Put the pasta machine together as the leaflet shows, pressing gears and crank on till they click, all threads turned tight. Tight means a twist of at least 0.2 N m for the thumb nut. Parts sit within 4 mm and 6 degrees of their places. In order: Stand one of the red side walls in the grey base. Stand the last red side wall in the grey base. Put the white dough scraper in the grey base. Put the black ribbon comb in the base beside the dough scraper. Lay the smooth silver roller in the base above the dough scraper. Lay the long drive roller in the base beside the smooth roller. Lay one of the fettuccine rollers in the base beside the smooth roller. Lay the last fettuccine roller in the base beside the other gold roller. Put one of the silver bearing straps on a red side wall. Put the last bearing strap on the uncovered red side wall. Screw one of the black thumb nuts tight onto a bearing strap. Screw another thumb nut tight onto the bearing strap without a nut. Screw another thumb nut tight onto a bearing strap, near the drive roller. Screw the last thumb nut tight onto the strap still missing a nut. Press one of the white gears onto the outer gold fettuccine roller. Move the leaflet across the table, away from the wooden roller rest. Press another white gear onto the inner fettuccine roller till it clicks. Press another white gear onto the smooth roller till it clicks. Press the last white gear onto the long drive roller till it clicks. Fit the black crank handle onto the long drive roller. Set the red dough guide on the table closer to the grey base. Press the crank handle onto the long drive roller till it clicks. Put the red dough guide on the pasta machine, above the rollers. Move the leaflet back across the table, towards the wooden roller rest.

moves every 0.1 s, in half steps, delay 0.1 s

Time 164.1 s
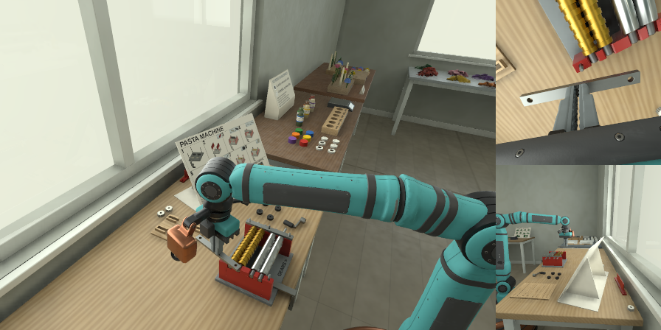C532 R490650381499600500579501438005

R598490476500464500500
R576508480501472498500
R545522488501484498500
R521530493
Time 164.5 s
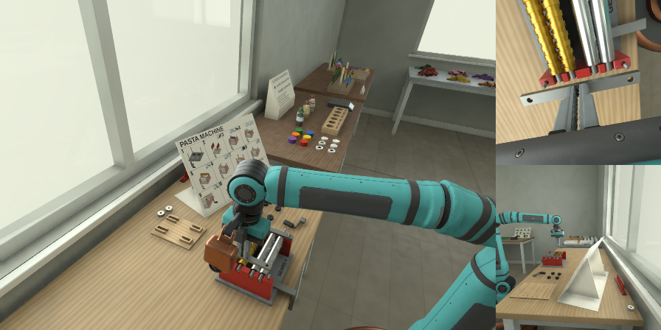C532 R506650377499600500590501456005

R507520498
hold
R502498501
hold
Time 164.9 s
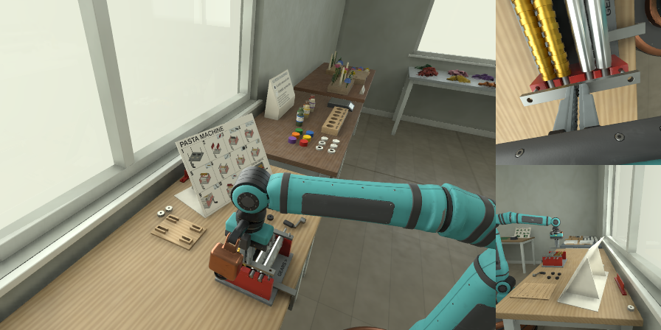C532 R508653377500600500591500458005

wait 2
R501500498
R501502498
R500506500
R502508501
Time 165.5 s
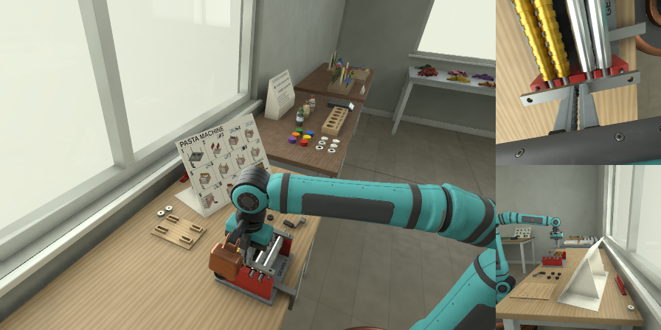C532 R508654377500600500591500458005

R502508501
R502508499
R502508499
R502510499
